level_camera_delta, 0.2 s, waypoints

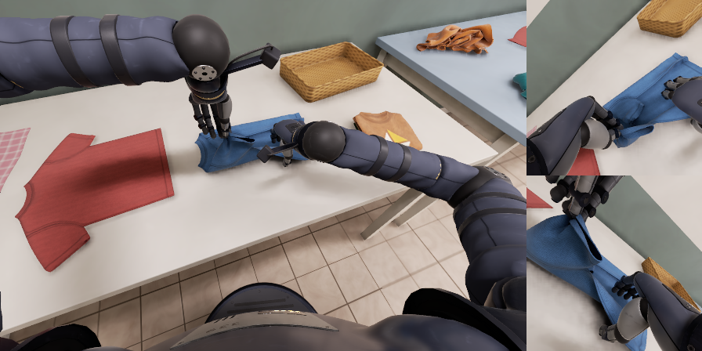R 48 439 393, -6 98 20, -31 -21 93, 64, tips 15 7 124, 21 86 126, 4 87 125, -13 86 122, -28 88 109. L -88 340 361, 5 98 -17, 31 -17 -94, 0, tips 14 -45 123, 23 -51 126, 5 -46 124, -13 -48 122, -28 -50 110. Base. Head -5 55. Camera 464, 0 82 57, 100 0 0

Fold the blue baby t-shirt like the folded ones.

R498500509500500500499t500500500i500500500m500500500r500500499l500500500 L500500499501500500500t505470483i495521490m499507496r500500500l500500500 B500500500 E500500
